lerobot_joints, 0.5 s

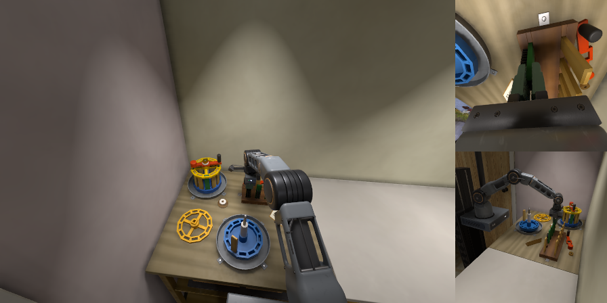R joints -14 54 66 0 60 103, 627 138 122, 0 0 -100, 100 1 0, 8. Torso joints 545. Base. Camera 27 177 769, 80 10 -59, 12 -99 0
{"j1.pos": -13.6, "j2.pos": 53.6, "j3.pos": 66.0, "j4.pos": 0.1, "j5.pos": 60.3, "j6.pos": 102.9, "grip.pos": 9, "t1.pos": 544.9, "forward.pos": 0.0, "left.pos": 0.0, "turn_left.pos": 0.0}

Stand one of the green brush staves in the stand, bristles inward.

{"j1.pos": -13.5, "j2.pos": 47.8, "j3.pos": 66.8, "j4.pos": 0.1, "j5.pos": 65.3, "j6.pos": 98.3, "grip.pos": 0, "t1.pos": 544.9, "forward.pos": 0.0, "left.pos": 0.0, "turn_left.pos": 0.0}
